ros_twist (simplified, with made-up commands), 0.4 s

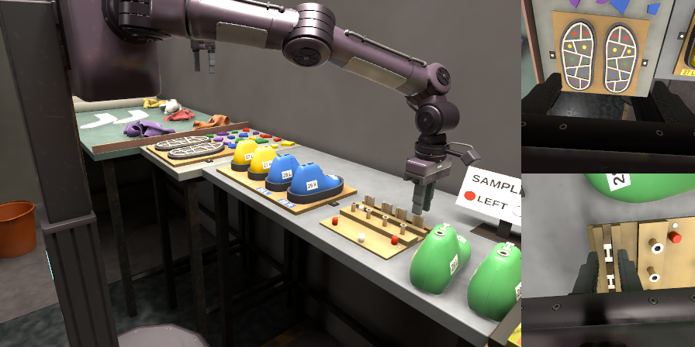R 555 -546 68, 0 0 -100, -100 0 0, 23. L 482 357 329, 0 0 -100, 0 -100 0, 110. Base. Camera -178 -926 430, 55 76 -35, 81 -59 0

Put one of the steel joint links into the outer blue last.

right_twist: {linear: {x: 0.001, y: 0.000, z: -0.036}, angular: {x: 0.00, y: -0.01, z: 0.01}}
right_gripper: {position: 0.023}
left_twist: {linear: {x: 0.000, y: 0.000, z: 0.000}, angular: {x: 0.00, y: 0.00, z: 0.00}}
left_gripper: {position: 0.110}
cmd_vel: {linear: {x: 0.000, y: 0.000}, angular: {z: 0.000}}
